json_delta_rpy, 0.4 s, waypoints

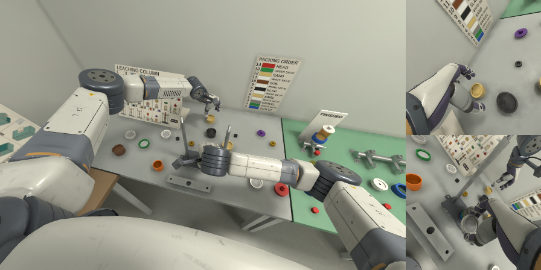R 404 88 115, 1 -2 -100, 92 39 0, 47, tips 15 14 125, 24 77 125, 6 77 125, -10 42 56, -22 42 51. L 705 123 111, -1 0 -100, -87 49 1, 76, tips 15 -1 124, 24 -92 125, 6 -92 125, -10 -41 66, -21 -39 60. Base. Head 15 51. Camera 123 20 650, 61 16 -78, 26 -97 0

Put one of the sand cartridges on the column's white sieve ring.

{"right": {"position": {"x": 54.0, "y": 14.3, "z": -2.2}, "rotation": {"roll": 0.3, "pitch": -0.1, "yaw": 0.1}, "grip": 0.34, "thumb": {"thumb_x": 2.8, "thumb_y": 36.4, "thumb_z": -10.1}, "index": {"index_x": -2.3, "index_y": -18.7, "index_z": -3.8}, "middle": {"middle_x": 0.7, "middle_y": -18.6, "middle_z": -5.2}, "ring": {"ring_x": -0.5, "ring_y": -0.5, "ring_z": 0.6}, "little": {"little_x": 0.4, "little_y": 0.0, "little_z": 0.0}}, "left": {"position": {"x": 37.1, "y": 12.3, "z": -46.0}, "rotation": {"roll": 0.1, "pitch": -0.5, "yaw": 0.5}, "thumb": {"thumb_x": 0.2, "thumb_y": -0.2, "thumb_z": 0.0}, "index": {"index_x": 0.3, "index_y": -0.7, "index_z": -0.2}, "middle": {"middle_x": 0.0, "middle_y": 0.2, "middle_z": 0.0}, "ring": {"ring_x": 0.0, "ring_y": 0.0, "ring_z": 0.1}, "little": {"little_x": -0.5, "little_y": -0.1, "little_z": -0.6}}, "base": {"forward": 0.0, "left": -0.2, "turn_left": 0.0}}
